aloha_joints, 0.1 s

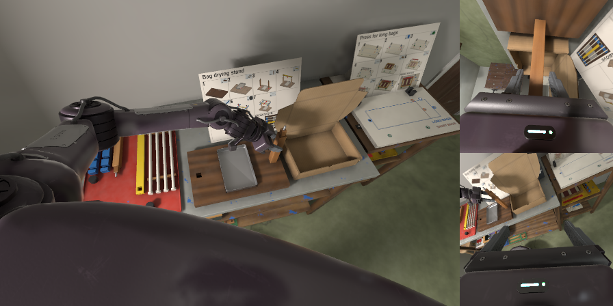R joints 71 132 -88 110 -34 44 -105, 320 -526 404, 64 42 -64, 33 -91 -26, 110. L joints 53 33 -82 84 -29 -10 59, 552 -19 174, 35 -61 -71, 87 49 0, 50. Torso joints 912. Base. Head 17 60. Camera 118 16 805, 47 15 -87, 30 -96 0
[0.924, 0.580, -1.433, 1.471, -0.502, -0.167, 1.027, 0.45, 1.240, 2.303, -1.544, 1.921, -0.596, 0.771, -1.835, 1.00, 0.912, 0.000, 0.000, 0.000, 0.301, 1.050]

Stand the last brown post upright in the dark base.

[0.956, 0.673, -1.407, 1.600, -0.561, -0.184, 1.075, 0.45, 1.240, 2.305, -1.543, 1.923, -0.596, 0.770, -1.835, 1.00, 0.911, 0.000, 0.000, 0.000, 0.300, 1.050]
